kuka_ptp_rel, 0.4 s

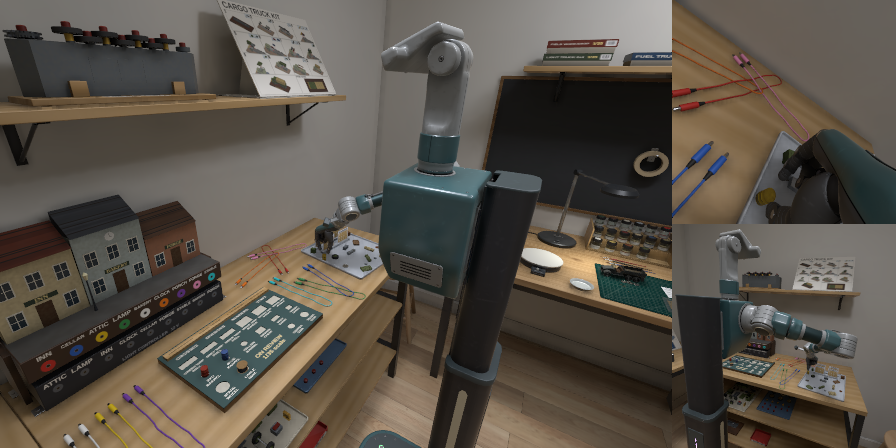R joints 49 70 -74 104 37 -48 61, 527 -323 54, 0 0 -100, 99 -13 0, 15, tips 15 26 125, 15 67 126, 7 44 74, -10 40 66, -22 39 59. Torso joints 745. Base. Camera -118 651 680, 48 -78 -40, -85 -53 2

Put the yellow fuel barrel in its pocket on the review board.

PTP_REL {A1 -1.93, A2 -1.25, A3 -0.32, A4 -1.96, A5 -2.35, A6 1.84, A7 1.31}
GRIP(14.9)
